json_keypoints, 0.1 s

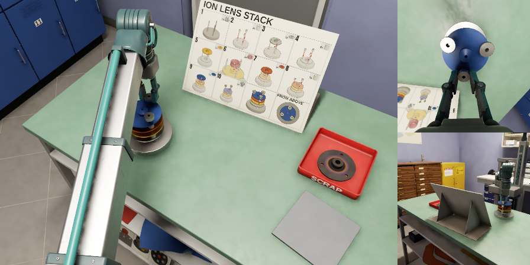R 760 393 146, 0 0 -100, -29 96 0, 25. Camera 273 -124 845, 50 36 -78, 55 -83 -3
{"arm": {"points": [760.2, 393.0, 266.0, 766.5, 371.3, 146.0, 753.5, 414.3, 146.0]}}

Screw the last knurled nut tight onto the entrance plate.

{"arm": {"points": [760.3, 392.9, 266.0, 758.8, 382.8, 146.0, 761.2, 402.7, 146.0]}}
